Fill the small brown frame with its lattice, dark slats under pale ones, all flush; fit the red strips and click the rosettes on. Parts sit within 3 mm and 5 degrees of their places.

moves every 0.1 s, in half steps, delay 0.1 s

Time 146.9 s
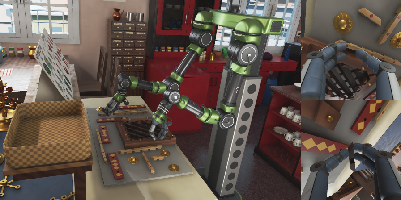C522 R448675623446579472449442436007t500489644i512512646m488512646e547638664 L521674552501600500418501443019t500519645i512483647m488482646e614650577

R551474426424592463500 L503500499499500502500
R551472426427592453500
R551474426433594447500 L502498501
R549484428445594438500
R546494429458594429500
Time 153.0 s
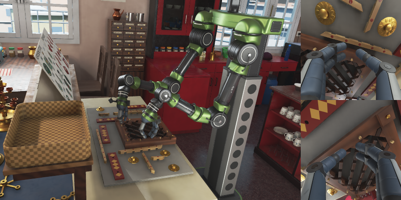C522 R466673603503600506518494598019t500482645i512518647m488517647e541634658 L501671552501600500413501451019t500519645i512483647m488482646e595646574

R420500657494458500500 L330518499499520502500
R420502657494456500500 L330522499499520502500
R423504654496458501500 L336530499499518502500
R425506648495460503500 L343536499499516502500
R434508632495464503500 L361540499499514504500
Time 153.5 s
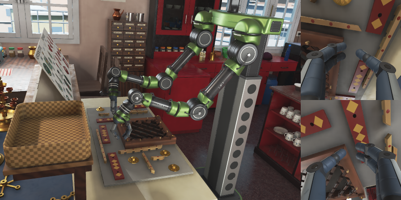C522 R449674635502600502488498599019t500482645i512518647m488517647e530629670 L466677552502600500407502463019t500519645i512483647m488482646e566632570

R442508614497468503500 L382538500499512504500
R456510589497474501500 L410534498501510504500
R468510565499480502500 L435528498
R483506539 L465520499501504503500
R494502519
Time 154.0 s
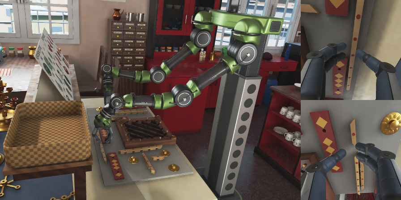C522 R439676653500600500470500595019t500482645i512518647m488517647e520621678 L446684551501600500405501469019t500519645i512483647m488482646e548614568

hold
hold
R503498499500500500500
hold
hold
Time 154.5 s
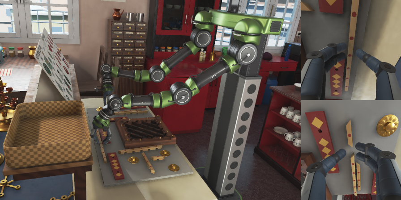C522 R439676654500600500469500595019t500482645i512518647m488517647e520621678 L446684551500600500405500470019t500519645i512483647m488482646e547614568

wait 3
R503496499 L505496497
hold
L505496497
hold
hold
L504508499
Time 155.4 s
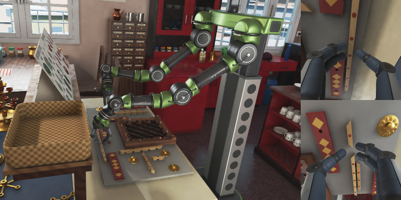C522 R439676654500600500469500595019t500482645i512518647m488517647e520621678 L446684551500600500405500470019t500519645i512483647m488482646e548614568

L504518501
L504528501
L504532501
L504524499
hold
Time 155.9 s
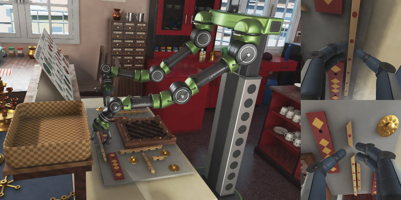C522 R439676654500600500469500595019t500482645i512518647m488517647e520621678 L446690551501600500405501470019t500519645i512483647m488482646e546612568

R504498499
L504498499
hold
hold
L504496501499500502500t500496501i500505500m500505500
hold
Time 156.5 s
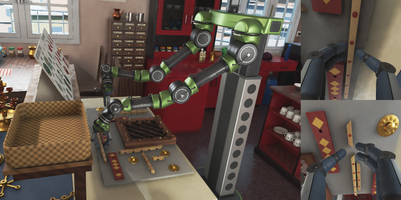C522 R439676654500600500469500595019t500482645i512518647m488517647e520621678 L446690551500600500405500469018t500518645i512483647m488483647e546612568

Lt500496500i500506500m500505500
L504498499t500494500i500506500m500505500
Lt500494500i500506500m500505500
L504492499t500499499i500502499m500501499
L506464500500498500500t500492496i500507496m500506497
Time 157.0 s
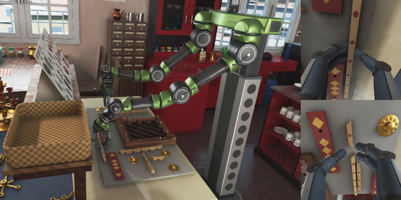C522 R439676654500600500469500595019t500482645i512518647m488517647e520621678 L446690551500600500405500470009t500514647i512488648m488488647e546612568

L508432502500490500500t500485492i500512494m500511495
L519412513501456498500t500480490i500515493m500515494
L531412523499420497500t500482491
L541422530499390497500
L542428533497378501500m500515493
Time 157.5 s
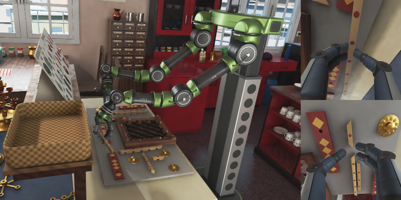C522 R439676654500600500469500595019t500482645i512518647m488517647e520621678 L450675554501600500421501438006t500512645i512489646m488488647e550617572

L544432533499374510500
L545434531501376521500
L545440529506384540500
L546446527512392559500
L544452525518402573500
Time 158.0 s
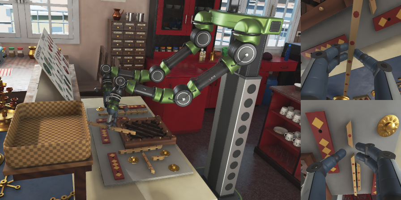C522 R439676654500600500469500595019t500482645i512518647m488517647e520621678 L458662561481598498495497400006t500512645i512489646m488488646e555623579

L544456525526410582500
L543460524536414583500
L543466524548418579500
L542472526562418568500
L544478527574420558500
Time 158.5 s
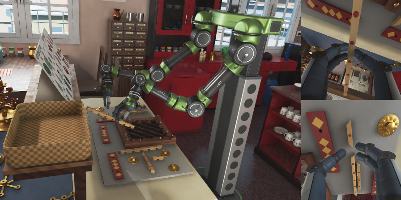C522 R439676654500600500469500595019t500482645i512518647m488517647e520621678 L465654566433574494547536419006t500512645i512489646m488489646e575638580

L543480529586422545500
L545482529594424533500
L545480529598426521500
L545480529601428512500
L545480529603430506500
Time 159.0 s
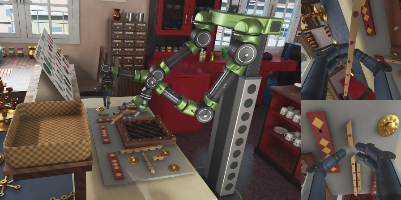C522 R439676654500600500469500595019t500482645i512518647m488517647e520621678 L474649574419559495559581501006t500512645i512489646m488489646e585643578

L545480531604430504500
L545480531604428498500
L542480533604428492500
L540480532600426482500
L540486532595424472500
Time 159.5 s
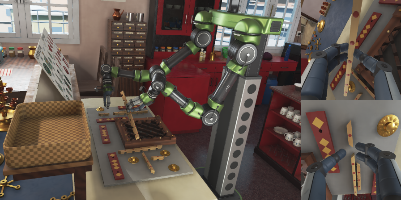C522 R439676654500600500469500595019t500482645i512518647m488517647e520621678 L482646580423563497542554573006t500512645i512489646m488489646e592645575

L538504531585420458500
L537526529576418447500
L533548528561416434500
L529560526550416424500t500484492i500515493m500515493
L527566528535414417500
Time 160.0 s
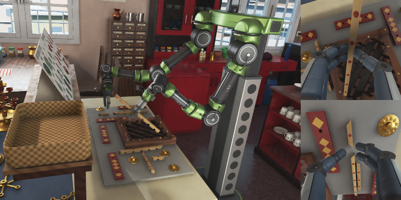C522 R439676654500600500469500595019t500482645i512518647m488517647e520621678 L490654586460591499490497599006t500512644i512489646m488489646e591645575

L527570528523412417500
L529574528513406428500
L531578529506402443500
L533578528501406465500
L532572523499414483500
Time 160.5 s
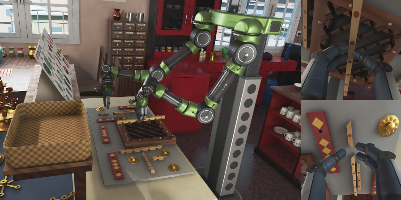C522 R439676654500600500469500595019t500482645i512518647m488517647e520621678 L496669591504600496435505576006t500512644i512489646m488489646e587643579

L527562519497430497500
L523548514497446501500
L514530509497468503500
L507514504499484502500
hold
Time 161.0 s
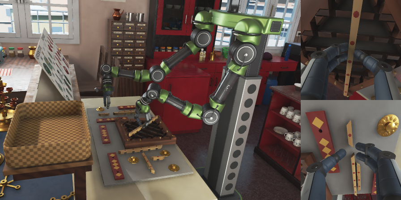C522 R439676654500600500469500595019t500482645i512518647m488517647e520621678 L500678594506600496412507547006t500512644i512489646m488489646e595646581

hold
L503498499
hold
hold
hold
L501500498
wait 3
L503506499503498497500
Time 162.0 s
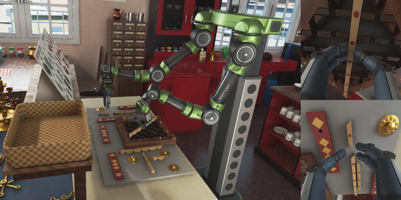C522 R439676654500600500469500595019t500482645i512518647m488517647e520621678 L500679594506600497412507547006t500512644i512489646m488489646e595646580

L501514496508496494500
L501518496
L501518498
L503516499
L504514499t500484493m500516492
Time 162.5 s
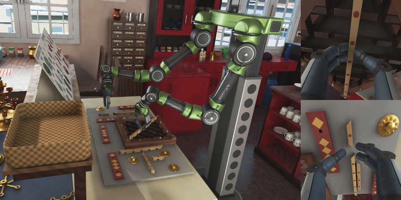C522 R439676654500600500469500595019t500482645i512518647m488517647e520621678 L500682594509600500411508545006t500512644i512489646m488489646e594646580

hold
L503504499
hold
hold
hold
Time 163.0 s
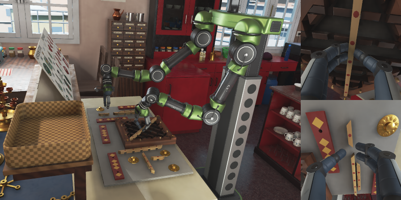C522 R439676654500600500469500595019t500482645i512518647m488517647e520621678 L500683594509600500411508545006t500513645i512489646m488489646e595646580

hold
L502500501
L502502501
hold
L503502499
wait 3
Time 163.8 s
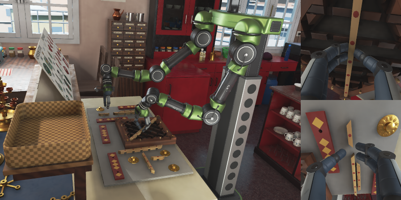C522 R439676654500600500469500595019t500482645i512518647m488517647e520621678 L500684594509600500411508545006t500513645i512489646m488489646e595646580

Lt500488495i500512495m500512495
Lt500496499i500504499m500504499
Lt500501500i500499500m500499500
Lt500502500i500498500m500498500
L502494501t500503500i500497500m500497500
L502488501i500497500m500497500
